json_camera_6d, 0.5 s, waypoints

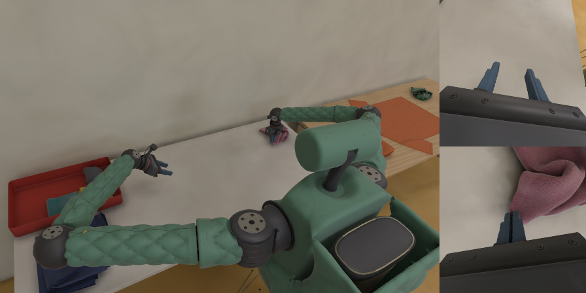R 343 -39 1888, -1 73 68, 85 -36 39, 3. L -253 111 1401, 63 27 73, 48 60 -64, 49. Base. Camera 1990, 9 -76 -65
{"right": {"position": [0.343, -0.039, 1.888], "rotation": [-0.531, -0.583, 0.615, 0.847, -0.358, 0.393], "gripper": 0.003}, "left": {"position": [-0.253, 0.111, 1.401], "rotation": [0.606, -0.756, -0.248, 0.483, 0.597, -0.640], "gripper": 0.049}, "base": [0.000, 0.000, 0.000]}

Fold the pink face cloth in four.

{"right": {"position": [0.318, -0.080, 1.817], "rotation": [-0.548, -0.575, 0.608, 0.834, -0.316, 0.452], "gripper": 0.000}, "left": {"position": [-0.254, 0.110, 1.399], "rotation": [0.606, -0.756, -0.248, 0.483, 0.598, -0.640], "gripper": 0.049}, "base": [0.000, 0.000, -0.001]}
